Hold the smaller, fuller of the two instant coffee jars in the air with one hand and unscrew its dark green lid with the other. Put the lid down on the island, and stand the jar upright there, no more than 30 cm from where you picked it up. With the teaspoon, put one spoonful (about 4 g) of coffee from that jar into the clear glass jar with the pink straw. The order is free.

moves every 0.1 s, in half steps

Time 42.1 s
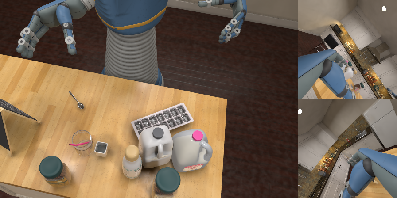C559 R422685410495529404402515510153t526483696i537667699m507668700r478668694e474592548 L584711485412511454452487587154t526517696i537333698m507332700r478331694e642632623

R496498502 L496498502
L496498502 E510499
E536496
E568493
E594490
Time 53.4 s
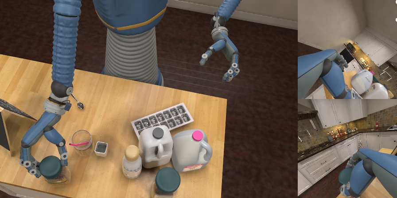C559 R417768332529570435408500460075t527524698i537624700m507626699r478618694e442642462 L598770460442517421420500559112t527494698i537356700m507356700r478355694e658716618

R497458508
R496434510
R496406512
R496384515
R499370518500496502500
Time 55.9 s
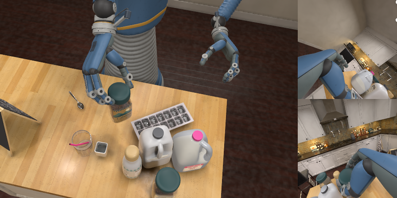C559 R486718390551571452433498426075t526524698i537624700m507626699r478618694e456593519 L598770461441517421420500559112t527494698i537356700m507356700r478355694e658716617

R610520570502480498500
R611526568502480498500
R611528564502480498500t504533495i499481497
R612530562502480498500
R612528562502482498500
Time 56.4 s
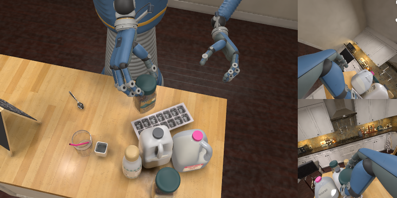C559 R511725405557571459443498418075t527524698i537624700m507626699r478618694e466595523 L599770461442517421420500559112t527494698i537356700m507356700r478355694e658716617

R612530562502482498500
R612530562502482498500e558528493
R612530560502480498500e558530493
R610528558500480498500
R610530558502482498500e544534481
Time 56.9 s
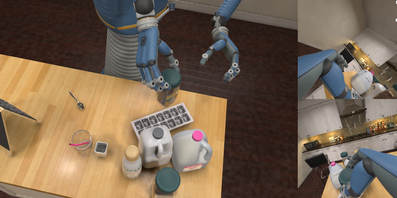C559 R538733418562571467454499411075t527524698i536624700m507626699r478618694e479600525 L599770461442517421420500559112t527494698i537356700m507356700r478355694e658715617

R608530560500482498500e531532468
R608530559502482498500e520532452
R608528558500482498500e513534441
R606528557502482498500e517536442
R604526557503482496500e519540442
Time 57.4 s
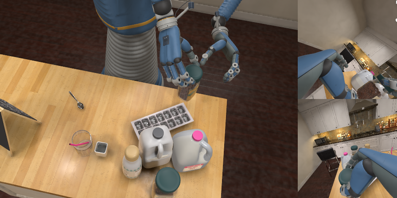C559 R564741432565572475465499406075t527524698i536624700m507626699r478618694e486606520 L599770461442517421420500559112t527494698i537356700m507356700r478355694e658715617

R593522551503484496500e517540444
R578518543501486496500e519538454
R554510531500488498500
R535504522
R516500513
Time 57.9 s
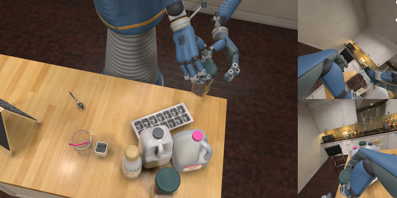C559 R581746441567571481474499403075t527524698i536624700m507626699r478618694e490611515 L599770461442517421420500559112t527494698i537356700m507356700r478355694e658715617

hold
hold
hold
hold
hold
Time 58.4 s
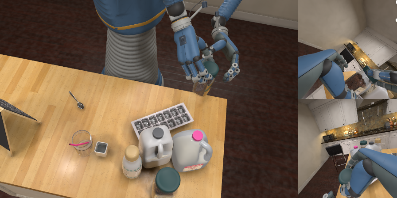C559 R582746441568571482475500403075t527524698i536624700m507626699r478618694e491612515 L599770461441517421420500559112t527494698i537356700m507356700r478355694e658715617

R496494499t502533494m501488498
R494494497
hold
hold
hold
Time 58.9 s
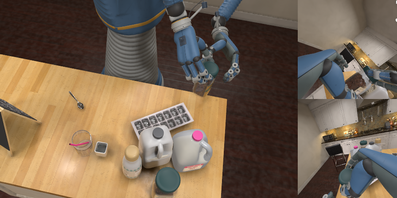C559 R582746441568571482475500403075t526524698i537624700m507626700r478618694e490612514 L599770461442517421420500559112t527494698i537356700m507356700r478355694e658715617

hold
L487498492
L477502478
L462506458500500502500
L450510444
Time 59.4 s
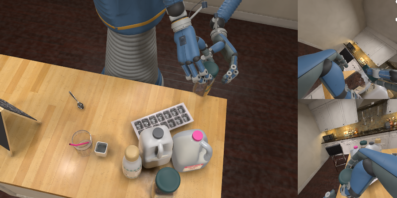C559 R582746441568571482475500403075t526524698i537624700m507626700r478618694e490612514 L596771457441517421420500560112t527494698i537356700m507356700r478355694e656716613

L447508437500500502500
L447502437
L449498437e467518424
L449496439
L450496442
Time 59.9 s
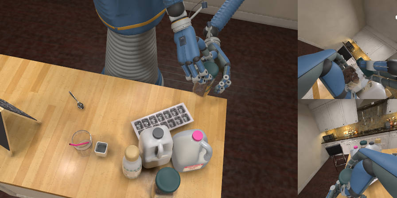C559 R582746441568571482475500403075t526524698i537624700m507626700r478618694e490612515 L584773443440516421420500560112t527494698i537356700m507356700r478355694e650720597

L454496444
L459496449
L464496456
L473496467
L479494478
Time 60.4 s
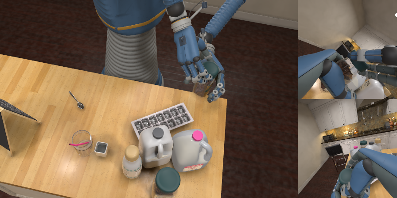C559 R582746441568571482475500403075t526524698i537624700m507626700r478618694e490612515 L576772431440516421420500560112t527494698i537356700m507356700r478355694e644721584

L489496490
hold
hold
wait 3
L496496499
hold
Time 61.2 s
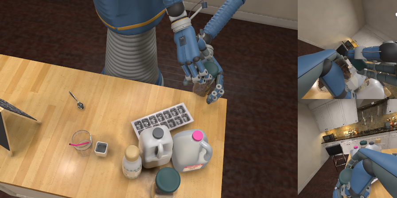C559 R582746441568571482475500403075t526524698i537624700m507626700r478618694e490612515 L575772430441516421420499560112t527494698i537356700m507356700r478355694e643721583

hold
L496496501
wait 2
Lt500494500i500506500m500505500r500505500
hold
Lt500494500i500506500m500505500r500505500
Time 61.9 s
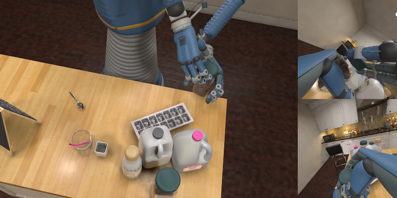C559 R582746441568571482475500403075t526524698i537624700m507626700r478618694e490612515 L575772430441516421420499560102t527489698i537362699m507361700r478360694e642721582

Lt499495500i500506500m500505500r500505500
Lt499495500i500506500m500505500r500505500
Lt500496500i500505500m500505500r500505500
Lt500496500i500505500m500505500r500505500
Lt500496500i500505500m500505500r500505500
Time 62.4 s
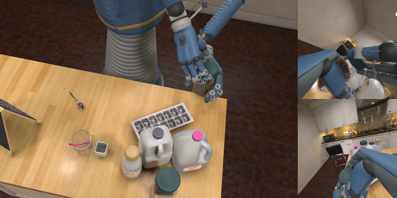C559 R582746441568571482475500403075t526524698i537624700m507626700r478618694e490612515 L575772430441516421420499560088t526483698i537370699m507368700r478367694e642721582

Lt500496500i500505500m500505500r500505500
Lt500496500i500505500m500505500r500505500
Lt500496500i500505500m500505500r500505500
Lt500496500i500505500m500505500r500505500
Lt500496500i500505500m500505500r500505500
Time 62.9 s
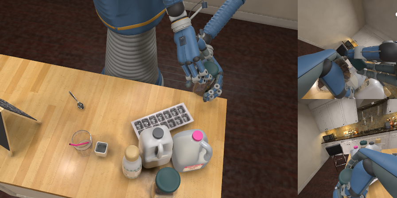C559 R582746441568571482475500403075t526524698i537624700m507626700r478618694e490612515 L575772430441516421420499560074t526477698i537378700m507376700r478375694e642721582

Lt500496500i500505500m500505500r500505500
Lt500496500i500505500m500505500r500505500
Lt500496500i500504500m500505500r500505500
Lt500496500i500504500m500505500r500505500
Lt500496500i500504500m500505500r500505500
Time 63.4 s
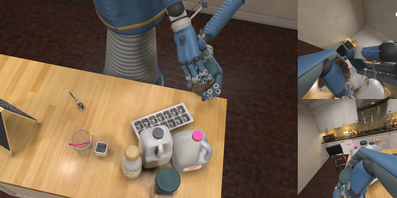C559 R582746441568571482475500403075t526524698i537624700m507626700r478618694e490612515 L575772430441516421420499560060t526471698i537385699m507384700r478383694e642721582

Lt500496500i500504500m500505500r500505500
Lt500495500i500504500m500505500r500505500
Lt500495500i500504500m500505500r500505500
Lt500495500i500504500m500505500r500505500
Lt500495500i500504500m500505500r500505500
